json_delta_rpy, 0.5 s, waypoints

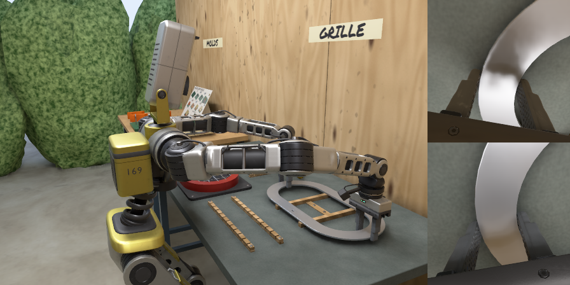R 551 -399 26, 0 0 -100, 0 100 0, 45. L 551 34 26, 0 0 -100, 0 -100 0, 45. Base. Camera -191 -1062 569, 35 90 -27, 93 -37 -4

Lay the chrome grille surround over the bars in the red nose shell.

{"right": {"position": {"x": -14.0, "y": 27.1, "z": 60.4}, "rotation": {"roll": 0.0, "pitch": -0.1, "yaw": 0.0}, "grip": 0.32}, "left": {"position": {"x": -13.5, "y": 27.1, "z": 60.5}, "rotation": {"roll": 0.1, "pitch": 0.0, "yaw": 0.0}, "grip": 0.32}, "base": {"forward": -0.1, "left": 0.0, "turn_left": 0.0}}
